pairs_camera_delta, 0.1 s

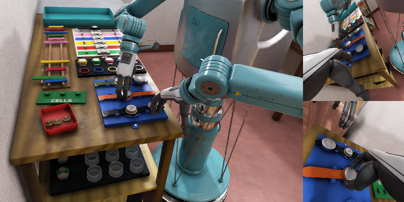R -91 -33 833, -11 81 58, -23 54 -81, 42, tips 15 18 124, 24 76 125, 6 76 125. L 54 56 670, -9 82 56, 66 47 -58, 96, tips 16 12 123, 24 -106 124, 6 -106 126. Base. Camera 1297, 11 -81 -57

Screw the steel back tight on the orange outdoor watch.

R: position x=-1 y=+0 z=+0 rotation rx=+2.8 ry=-21.9 rz=-15.5 grip=+3 thumb thumb_x=+0 thumb_y=-2 thumb_z=+0 index index_x=+0 index_y=+0 index_z=+0 middle middle_x=+0 middle_y=+1 middle_z=+0 | L: position x=+0 y=+0 z=+0 thumb thumb_x=+0 thumb_y=-1 thumb_z=+0 index index_x=+0 index_y=+0 index_z=+0 middle middle_x=+0 middle_y=+0 middle_z=-1 | base forward=+0 left=+0 turn_left=+0.0
